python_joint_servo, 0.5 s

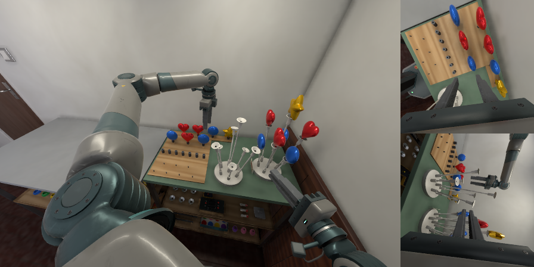R joints 10 2 -24 138 -141 66 -106, 499 86 240, 52 84 -12, 6 10 99, 9. L joints 103 66 -102 92 96 -91 -40, 590 504 211, -1 0 -100, 91 42 -1, 54. Torso joints 702. Base. Head 46 38. Camera 114 65 650, 54 57 -62, 72 -69 0
right.servo_j([0.181, 0.038, -0.414, 2.406, -2.453, 1.157, -1.842])
right.gripper.move(0.009)
left.servo_j([1.804, 1.147, -1.778, 1.601, 1.667, -1.581, -0.695])
left.gripper.move(0.054)
torso.move(0.702)
base.move(0.000, 0.000, 0.000)
head.move(0.806, 0.663)

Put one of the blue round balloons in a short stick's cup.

right.servo_j([0.183, 0.037, -0.413, 2.408, -2.453, 1.160, -1.839])
right.gripper.move(0.010)
left.servo_j([1.694, 1.153, -1.844, 1.503, 1.627, -1.417, -0.601])
torso.move(0.701)
head.move(0.803, 0.663)
